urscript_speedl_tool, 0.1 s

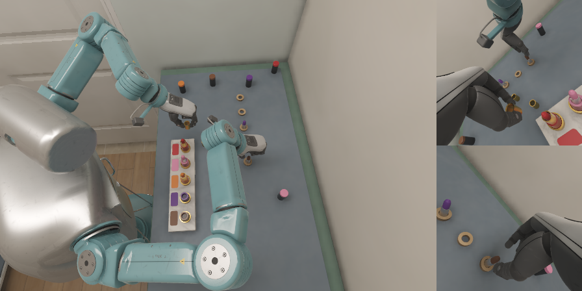R 84 718 315, 0 100 0, 97 0 23, 20, tips 15 22 125, 15 71 126, 6 43 74. L -120 659 396, 0 100 0, -100 0 -7, 5, tips 15 -33 124, 16 -61 125, 7 -45 63. Base. Camera 799, -3 90 44, 100 3 0

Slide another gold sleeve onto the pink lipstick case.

speedl(in_tool([0.000, 0.000, 0.000, 0.00, 0.00, 0.00]), a=5) # right
rq_move(203) # right
set_thumb([0.000, 0.000, 0.000]) # right
set_index([0.000, 0.000, 0.000]) # right
set_middle([0.000, 0.000, 0.000]) # right
speedl(in_tool([0.205, 0.050, 0.002, -0.04, -0.03, 0.04]), a=5) # left
rq_move(255) # left
set_thumb([0.000, 0.000, 0.000]) # left
set_index([0.000, 0.000, 0.000]) # left
set_middle([0.000, 0.000, 0.000]) # left
set_base([0.000, 0.000, 0.00])
